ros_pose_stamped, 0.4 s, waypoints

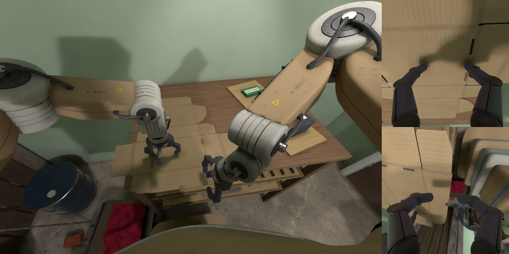R 259 -88 44, 20 26 -95, -98 0 -21, 44, tips 0 -31 130, 0 30 130. L 399 50 19, 14 0 -99, 1 100 0, 76, tips 0 47 146, 0 -46 147. Base. Head -9 50. Camera 96 -12 540, 63 -9 -77, -15 -99 0
right_pose: {position: {x: 0.2591, y: -0.0882, z: 0.0441}, orientation: {x: -0.707, y: 0.688, z: 0.017, w: 0.165}}
right_gripper: {position: 0.0440}
right_thumb: {thumb_x: 0.0000, thumb_y: -0.0306, thumb_z: 0.1299}
right_index: {index_x: 0.0000, index_y: 0.0300, index_z: 0.1303}
left_pose: {position: {x: 0.3993, y: 0.0495, z: 0.0194}, orientation: {x: 0.003, y: 0.998, z: -0.001, w: 0.070}}
left_gripper: {position: 0.0765}
left_thumb: {thumb_x: 0.0000, thumb_y: 0.0472, thumb_z: 0.1456}
left_index: {index_x: 0.0000, index_y: -0.0458, index_z: 0.1468}
base: {forward: 0.0000, left: 0.0000, turn_left: 0.000}
head: {pan: -0.149, tilt: 0.881}

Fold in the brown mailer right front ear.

right_pose: {position: {x: 0.2590, y: -0.0883, z: 0.0442}, orientation: {x: -0.707, y: 0.688, z: 0.017, w: 0.165}}
right_gripper: {position: 0.0443}
right_thumb: {thumb_x: 0.0000, thumb_y: -0.0310, thumb_z: 0.1296}
right_index: {index_x: 0.0000, index_y: 0.0297, index_z: 0.1301}
left_pose: {position: {x: 0.4003, y: 0.0495, z: 0.0131}, orientation: {x: 0.003, y: 0.998, z: 0.000, w: 0.070}}
left_gripper: {position: 0.0767}
left_thumb: {thumb_x: 0.0000, thumb_y: 0.0471, thumb_z: 0.1457}
left_index: {index_x: 0.0000, index_y: -0.0461, index_z: 0.1469}
head: {pan: -0.146, tilt: 0.880}
